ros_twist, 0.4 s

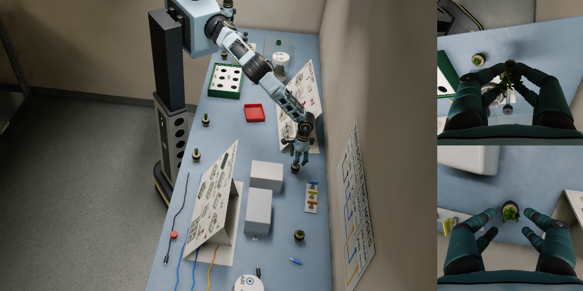R 204 -686 95, 0 0 -100, 41 91 0, 43, tips 19 -30 131, 19 30 131, -19 29 131, -19 -30 131. L 449 356 167, 0 0 -100, 72 70 0, 11, tips 19 14 130, 19 -14 130, -19 -13 130, -19 14 129. Base. Camera -742 -1564 1425, 36 60 -71, 87 -50 2

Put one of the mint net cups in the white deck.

right_twist: {linear: {x: 0.002, y: -0.001, z: -0.091}, angular: {x: 0.00, y: 0.00, z: 0.01}}
right_gripper: {position: 0.043}
right_thumb: {thumb_x: 0.000, thumb_y: 0.000, thumb_z: 0.000}
right_index: {index_x: 0.000, index_y: 0.000, index_z: 0.000}
right_middle: {middle_x: 0.000, middle_y: 0.000, middle_z: 0.000}
right_ring: {ring_x: 0.000, ring_y: 0.000, ring_z: 0.000}
left_twist: {linear: {x: 0.000, y: 0.000, z: 0.000}, angular: {x: 0.00, y: 0.00, z: 0.00}}
left_gripper: {position: 0.000}
left_thumb: {thumb_x: 0.000, thumb_y: 0.000, thumb_z: 0.000}
left_index: {index_x: 0.000, index_y: 0.000, index_z: 0.000}
left_middle: {middle_x: 0.000, middle_y: 0.000, middle_z: 0.000}
left_ring: {ring_x: 0.000, ring_y: 0.000, ring_z: 0.000}
cmd_vel: {linear: {x: 0.000, y: 0.000}, angular: {z: 0.000}}
